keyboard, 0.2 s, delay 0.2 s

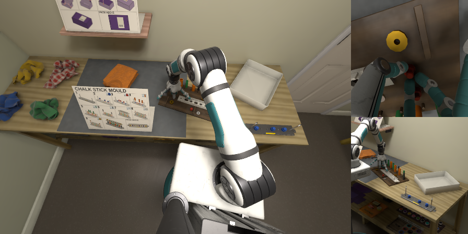R -9 860 594, 0 100 -1, 0 1 100, 18, tips 0 -17 147, 113 -36 129, 10 14 147, -10 14 147, -109 -35 133. Base. Head 12 64. Camera 894, 0 90 44, 100 0 0

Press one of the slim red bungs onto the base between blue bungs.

> x18 thumb 0 3 0 middle -2 -2 0 ring 2 -2 0
